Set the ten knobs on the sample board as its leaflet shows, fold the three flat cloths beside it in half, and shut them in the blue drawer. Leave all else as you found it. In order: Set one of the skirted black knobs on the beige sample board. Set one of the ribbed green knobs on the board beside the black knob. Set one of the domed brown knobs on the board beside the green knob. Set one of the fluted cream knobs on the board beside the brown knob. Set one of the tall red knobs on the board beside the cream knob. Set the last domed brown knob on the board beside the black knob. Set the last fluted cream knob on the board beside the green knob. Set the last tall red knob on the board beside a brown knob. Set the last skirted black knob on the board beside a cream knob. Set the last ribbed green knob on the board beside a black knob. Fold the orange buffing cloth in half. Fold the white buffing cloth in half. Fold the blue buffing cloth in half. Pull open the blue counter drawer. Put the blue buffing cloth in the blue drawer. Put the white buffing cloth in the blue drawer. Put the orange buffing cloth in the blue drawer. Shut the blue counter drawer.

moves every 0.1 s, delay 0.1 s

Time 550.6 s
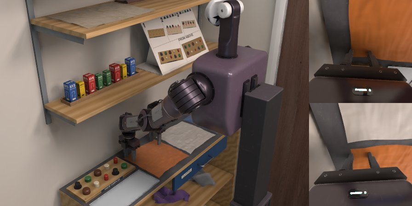C527 R499785688500600500577500437044e569702637 L465785649500600500577500436043e497686578

hold
hold
R501500499 L501499498
hold
R502501499
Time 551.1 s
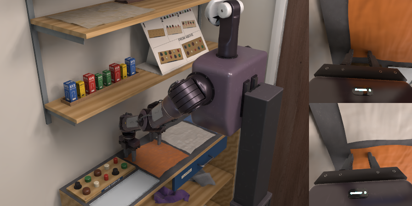C527 R499785688500600500577500437044e569702637 L465785649500600500577500436043e497685578

L502500497
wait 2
R502501498500500500493 L502500497500500500494
R503501497500500500490 L503500496500500500490
R504501496 L504499495
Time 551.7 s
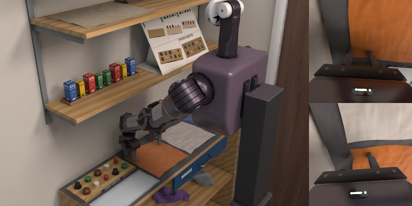C527 R499785688499600500577501437044e569702637 L465785649499600500577500436043e497686578

R505501496 L505500494500500499490
R505501496500500500493 L505500494500500499490
R505501496500500499490 L504500494500500500490
R504501497 L504500495
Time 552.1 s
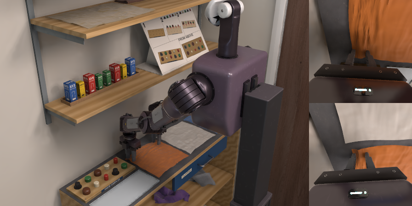C527 R500785687500600500577500437025e570703636 L467785648500600500577500436025e498688576

R504501497500500500492 L503500495500500500493
R504501496 L504500495
R504501496500500500496 L504500495500500500495
R504501496 L504500494
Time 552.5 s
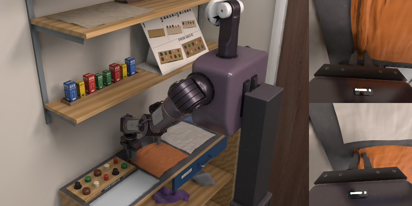C527 R501785686499600500577501436013e572704635 L468785647500600500577500436012e498690573

R504501496500500499494 L504500494500500500494
R505501496500500499494 L504500494500500500494
R505501496500500500495 L503500495
hold
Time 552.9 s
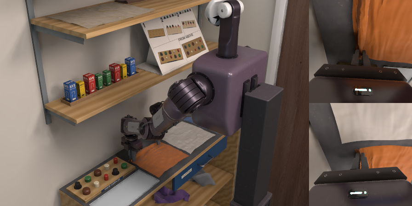C527 R502785686499600501577501436002e573705634 L469785646500600501577501436008e499693571

L502500496
hold
hold
hold
R503499498 L501497497
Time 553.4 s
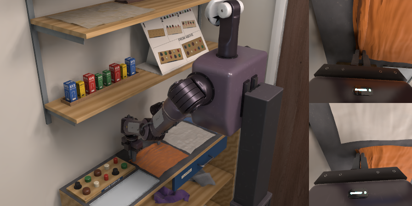C527 R502785685499600501577501436002e573705634 L469785646500600501577501436008e499693571

R503496498500500500500 L502494496500500501500
R503490498502500502500 L502489497501500502500
R503484497503500503500 L502485496503500503500
R504483496503500504500 L503483495503500503500
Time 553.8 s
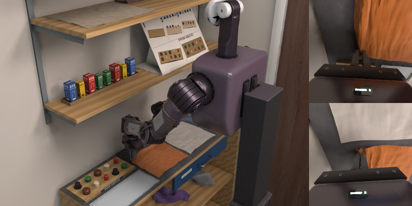C527 R503782685497600502577504436002e577707631 L470781645497600503577504436008e500697565

R505484496503500504500 L505484494503500503500
R506486495503500503500 L506484495503500504500
R507487494503500503500 L507486493503500504500
R509488493503500503500 L508488492503500503500
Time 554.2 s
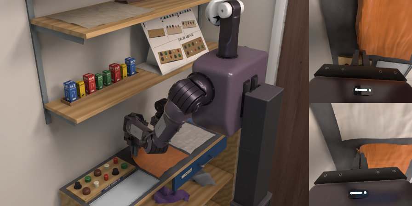C527 R505775683491599507577511437002e584709627 L472775643491599508576511437008e502702557

R509488492503500503500 L509490491502500503500
R510490492503500503500e518504493 L510490491502500503500
R511492491503500503500 L510491490503500503500
R511492491503500504500 L511493490503500504500
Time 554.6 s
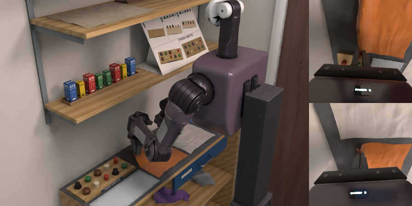C527 R510771679487598511576517438002e593711623 L477770640487598512576518437008e505706549

R511493490503500504500 L511494489502500504500
R512495490503500503500 L511495489502500503500
R512497490503501503500 L511496490503499503500
R512498490503501503500 L511497490503500503500
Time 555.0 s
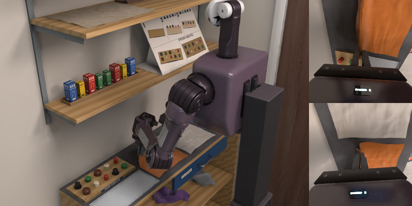C527 R514769675482597515575523438002e599712619 L481768636482597515575523438008e505707543

R513499490503500503500 L512499489503500503500
R513500490503500503500 L512500489503500503500
R512501489503500503500 L512501489502500503500
R512502489503500503500 L512503489502500503500
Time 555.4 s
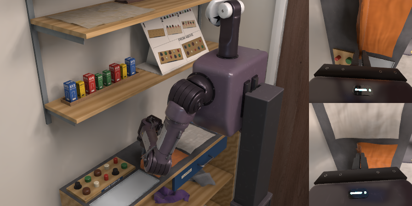C527 R520769670477595519573530439002e610711612 L487768631477595519574530439008e503707532

R512504490503500503500 L512504490503500504500
R511506491503500503500 L511505490503500504500
R511507491503500504500e516496492 L510506491503500503500
R510508492503500504500 L510508491503500503500
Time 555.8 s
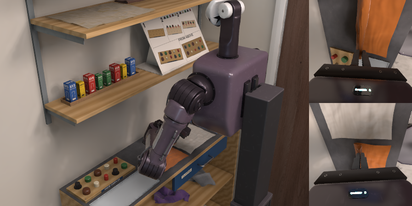C527 R525771666472593523572537441002e618709608 L492771627472593523572537441008e497704527

R510509492503500504500 L510509492503500504500
R509510492503500504500 L509511492503500504500
R508511494503500503500 L507511493503500503500
R505508496503500502500 L505508495502500502500
